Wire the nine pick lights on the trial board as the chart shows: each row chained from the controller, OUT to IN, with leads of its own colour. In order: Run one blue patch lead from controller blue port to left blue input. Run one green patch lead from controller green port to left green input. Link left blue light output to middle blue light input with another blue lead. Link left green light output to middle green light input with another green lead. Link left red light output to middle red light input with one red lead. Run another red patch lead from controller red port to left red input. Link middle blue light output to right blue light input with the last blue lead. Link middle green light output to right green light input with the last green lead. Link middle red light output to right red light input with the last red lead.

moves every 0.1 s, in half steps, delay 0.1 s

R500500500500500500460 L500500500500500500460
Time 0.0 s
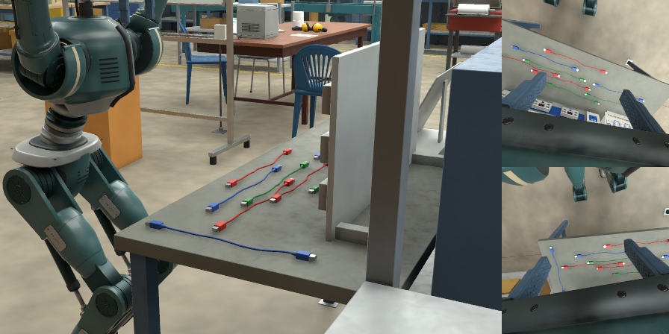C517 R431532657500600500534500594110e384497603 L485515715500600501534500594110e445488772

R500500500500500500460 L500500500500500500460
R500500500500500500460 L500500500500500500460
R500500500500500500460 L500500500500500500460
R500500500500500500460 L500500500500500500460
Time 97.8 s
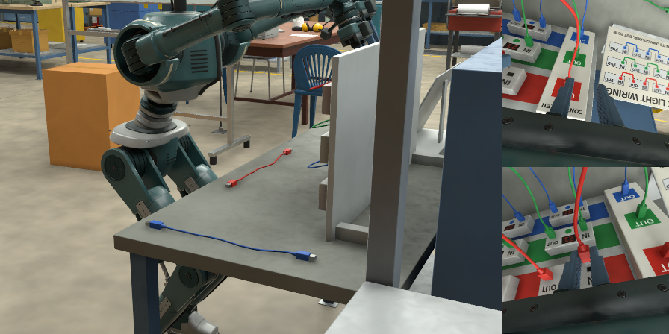C517 R581566691541588478547501589015e491527670 L590555731542588478546500589034e549528813

R502500498
R510500494
R518502489498500498500
R520502489
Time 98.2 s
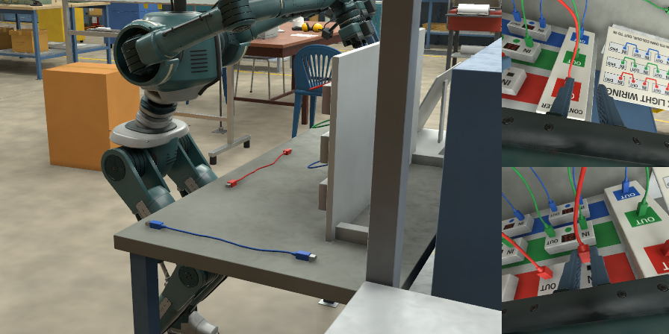C517 R582566690541588478547501588015e491527670 L590555731542588478546500589034e549528813

R518500491
R518498489
R520500489
R522500489
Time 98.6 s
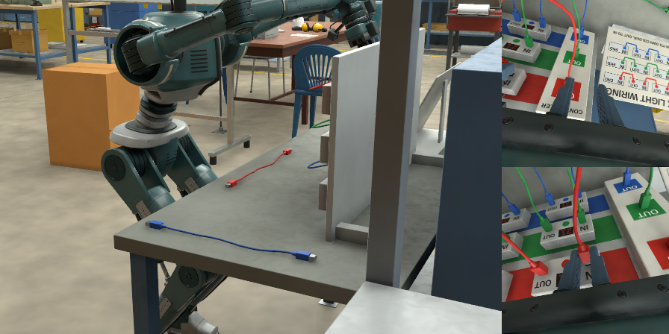C517 R586566688542588477547501588015e493528673 L590555731542588478546500589034e549528813

R522500489
R521500487
R523502485
R521502487
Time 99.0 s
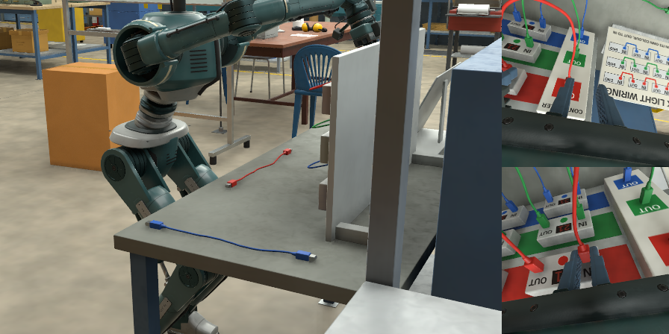C517 R589566686541589477546501589015e495530678 L590555731542588478546500589034e549528813

R516502491
R508502496
R500502498
R498502500
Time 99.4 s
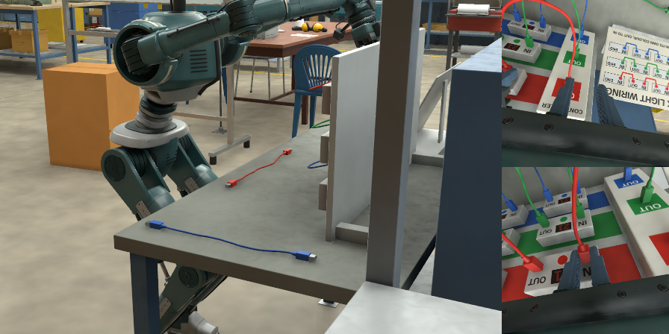C517 R589566686541588477547501588015e495530677 L590555731542588478546500589034e549528813

hold
hold
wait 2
R498500500500500502519
hold
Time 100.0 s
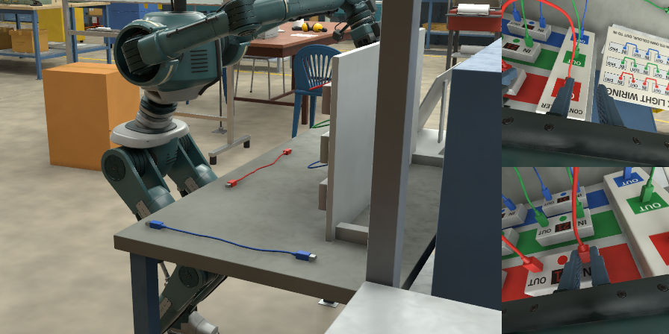C517 R589566686542588477546501589016e495530676 L591555731542588478546500589034e549528813

hold
R500500500
hold
hold
R496492502 L488498495500492500500
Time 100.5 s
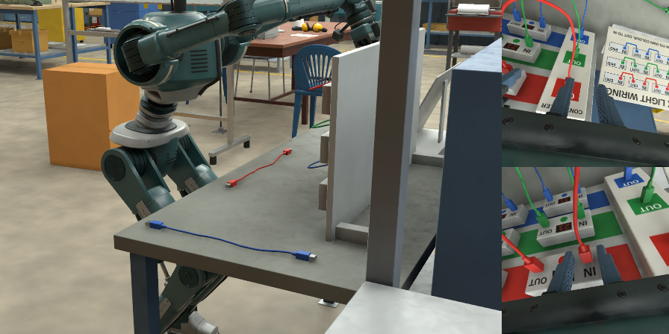C517 R588566686541588477547501588034e495530676 L590555731542588478546500589034e549528813

R488476507 L467496483500476500500e493476476
R480466499500502498500 L449494476500466500500
R471466481500506500500 L443494476500462500500
R464476461500510500500 L447496480500460500500
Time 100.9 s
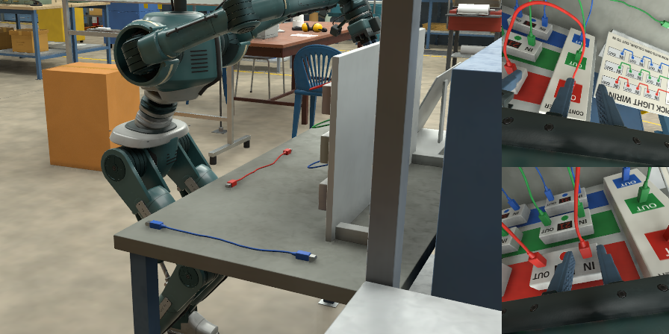C517 R586562687542588477547501588034e494528675 L585554728544588484533500594034e548524809

R462486448500512500500 L447494480502460500500
R461492438500514500500 L445494480500460502500
R461494436502514500500 L445494480500462502500
R461494438500514500500 L447494480500462500500e476468451
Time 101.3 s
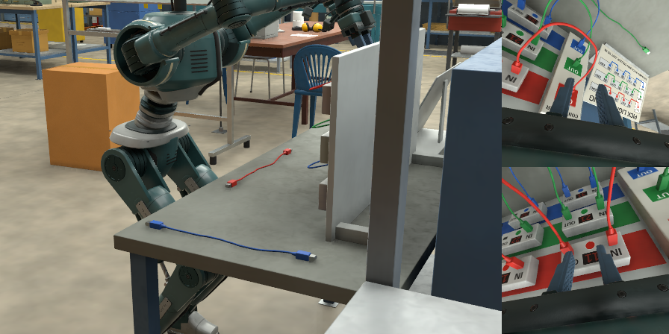C517 R577558675540588473555501583034e486524663 L572553723547588499501500600034e545518796

R461494438500514502500 L445494480500462500500e464454452
R461494438500514502500 L443494480500460500500e454446452
R461494438500514500500 L445496480500460500500e450448450
R461494438500514500500 L445500478500462500500e452460450
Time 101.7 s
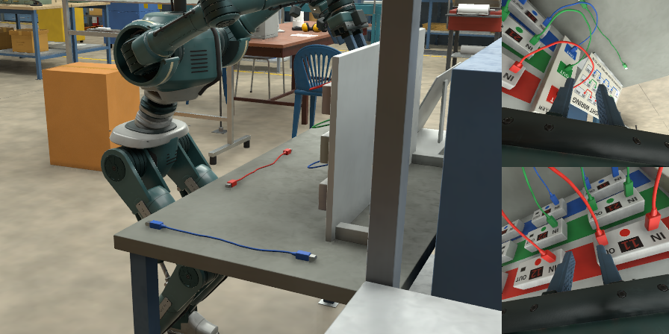C517 R570557663537588470562501578034e481523656 L562552720546588511477500597034e539510789

R461494438500514500500 L445502478498462502500e452468450
R461494440500514500500 L447508480498460502500e456476450
R461494440500514500500 L449514480500460500500e462486450
R461498440500514502500 L449522480500462500500e460488452
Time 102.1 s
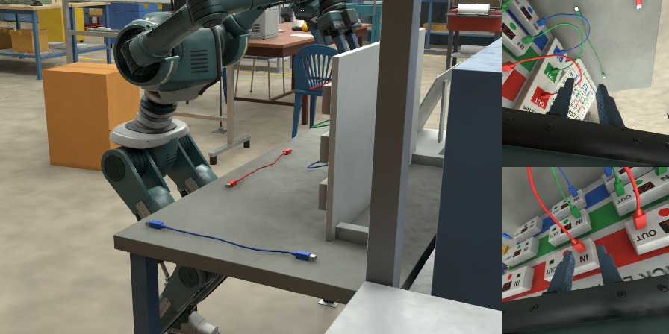C517 R562556650534588466570500571034e473522648 L550552715541588523450500586034e529503778

R461504440500514502500 L453530482500462500500e464494454
R461510442500516500500 L455536484500462500500
R462516444500516500500 L459542484500462502500
R462524446500516500500 L463546484500462502500
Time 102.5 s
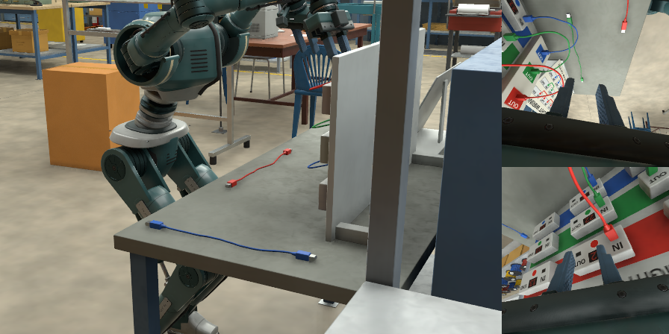C517 R554557638530588463577501563034e466523642 L540558711533588534428500569034e522502768

R464530448500516500500 L465550485500460500500
R466536451500514500500e469510477 L465552485500460500500
R468542455500514500500 L465552485498462500500
R470546459500514500500 L465550485498462500500
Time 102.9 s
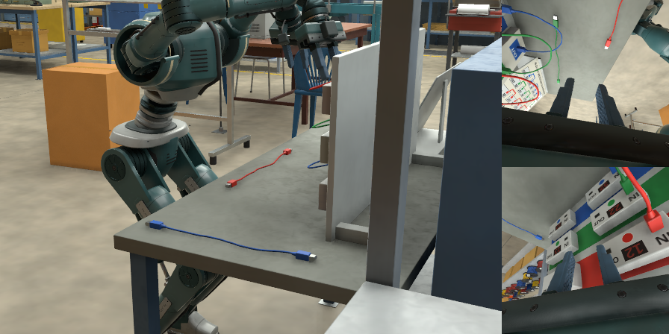C517 R546563627526588460584501554034e459525636 L533568708522588542411500545034e521507759

R470548461500514500500 L467550485500462500500
R472550461500514500500 L469548483500462500500
R472550461500514500500 L467548483500462500500
R472550463500514500500 L467548481498460502500
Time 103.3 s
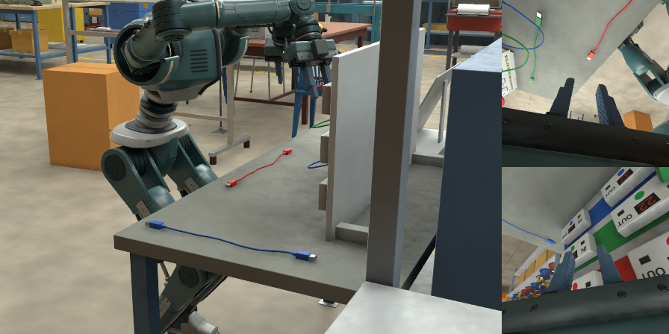C517 R540573618522588457589500545034e454529632 L525579705509588547402500519034e521513753

R470550465500514500500 L467548481498460502500
R470550465500514500500 L469548481500462500500e509540480
R470550465500514502500 L469548479500462500500e515546483
R470550463500514502500 L469548479500462500500e513542485
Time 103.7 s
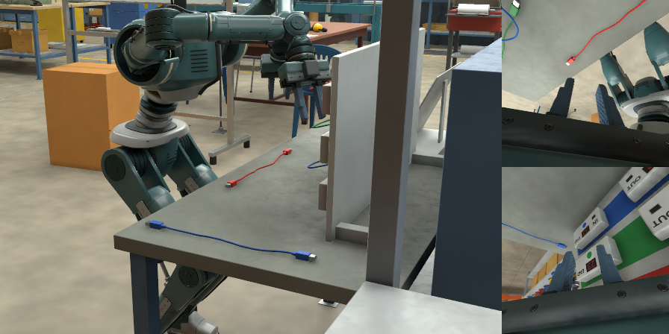C517 R534583610517588455593500536034e450534629 L519589701495588547401500490034e522520748

R472548465500514500500 L469548479498460500500e513540485
R471548467500514500500 L469548477500462500500e514544489
R471550467500514500500 L469548475500462500500e512546489
R471550467500514500500 L469548475500462500500e512546491
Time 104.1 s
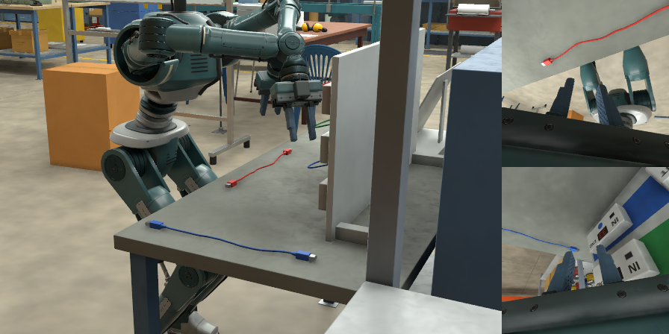C517 R528594603512588454596501526034e447539626 L512599696483588544407500462034e525530745

R471550467500514500500 L467550475498460500500e514544493
R471550467500514500500 L467550475498460500500e516548497
R473550467500514500500 L469552475500460500500
R471550469500514500500 L469554473500462500500e504544492
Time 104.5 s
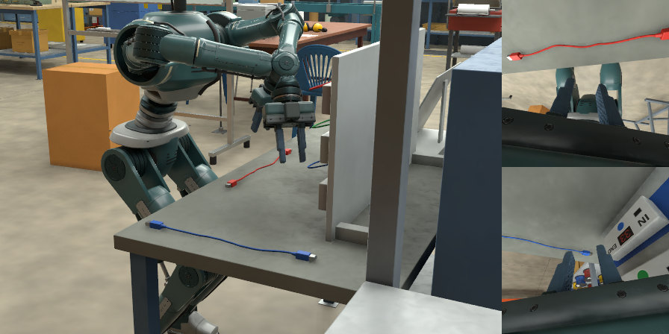C517 R522604596507588453599501516034e444543625 L505609691471588537422500438034e527540743

R471548469500514498500 L467556471500462500500e500540492
R471550467500514500500 L465556469498460500500e502544492
R471550467500514500500 L465558469498460500500e504550496
R477540477500510500500 L473546477498470500500e504540500
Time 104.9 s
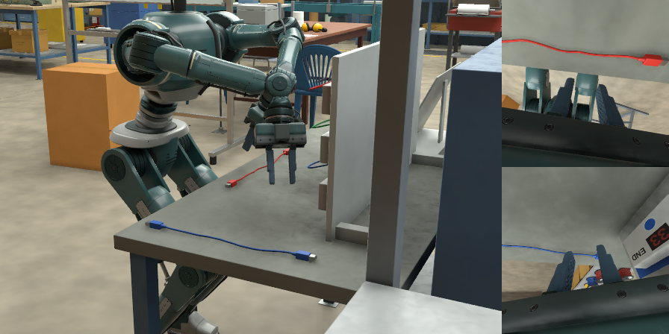C517 R515616588502588453600501505034e443548624 L497622684461588526446501416034e528552741

R487518489 L485522489500486500500
R498502498500502500500
L500500500
hold
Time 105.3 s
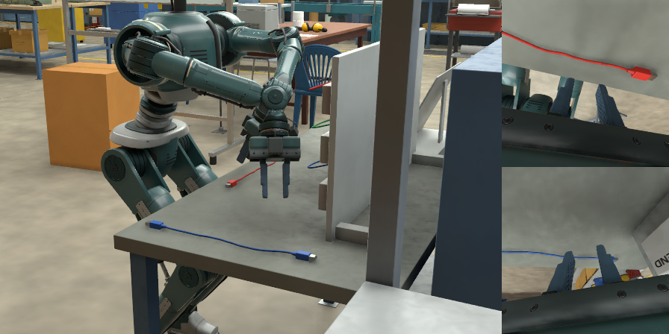C517 R513620586500588453600500501034e442549623 L494627682458588522454501411034e527554741

B500499500
B500497500
B500494500
B500490500
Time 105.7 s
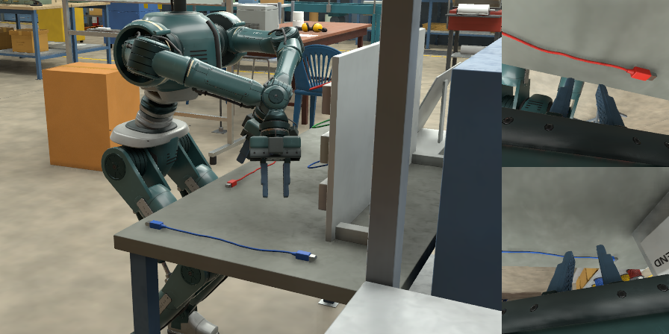C517 R513620586500588453600500501034e442549623 L494627682458588522454500411034e527554740

B500487500
B500484499
B501482499
B501479500
